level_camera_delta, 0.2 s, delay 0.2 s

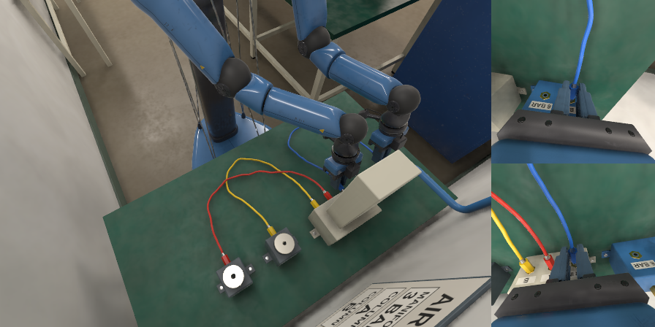R 262 713 298, 12 97 -21, 86 1 51, 17. L 410 713 384, 12 97 -21, 86 0 51, 17. Base. Camera 767, -3 89 46, 100 3 0

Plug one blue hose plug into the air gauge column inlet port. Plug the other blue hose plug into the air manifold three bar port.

R514500478499500498483 L513500479498500499483 B500500500
